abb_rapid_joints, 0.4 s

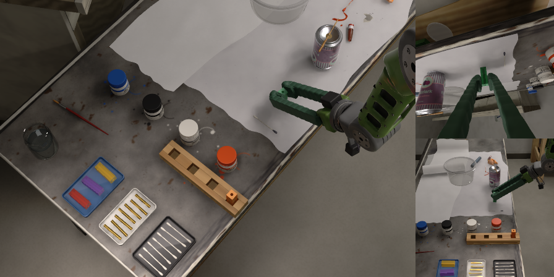R joints -14 65 109 -24 -45 3, 725 256 62, 62 45 -64, -59 81 0, 17. Torso joints 103. Camera -1 422 1433, 42 2 -91, -7 -100 -5
MoveAbsJ [-13.8,65.3,109.2,-24.2,-44.8,2.7], vmax, fine, tool0;
g_MoveTo 16.7;
Set_torso [103.2];

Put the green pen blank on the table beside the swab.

MoveAbsJ [-13.6,67.1,108.0,-24.5,-45.4,2.3], vmax, fine, tool0;
g_MoveTo 36.0;
